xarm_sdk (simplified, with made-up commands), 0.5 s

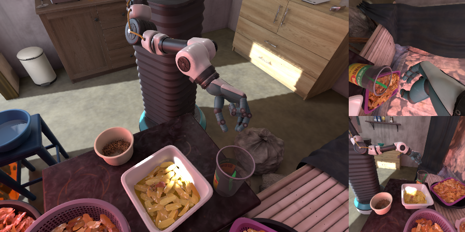R 600 -450 278, 53 -57 -63, 73 68 0, 22, tips 15 28 124, 24 65 126, 6 66 126, -10 40 66, -22 39 59. Camera 696 -821 701, -43 52 -73, 78 63 -1
arm.set_servo_cartesian([600.0, -449.8, 277.6, 179.7, 50.7, 132.5])
arm.set_gripper_position(199)
arm.move_thumb(14.9, 28.0, 124.3)
arm.move_index(23.7, 65.3, 125.7)
arm.move_middle(6.4, 65.6, 125.5)
arm.move_ring(-10.2, 40.4, 65.9)
arm.move_little(-21.8, 39.3, 59.4)

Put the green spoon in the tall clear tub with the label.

arm.set_servo_cartesian([589.9, -444.8, 290.0, 179.7, 50.6, 132.5])
arm.set_gripper_position(203)
arm.move_thumb(14.8, 27.7, 124.3)
arm.move_index(23.1, 65.3, 124.9)
arm.move_middle(6.4, 66.2, 125.5)
arm.move_ring(-10.2, 40.6, 65.2)
arm.move_little(-21.5, 39.3, 59.5)
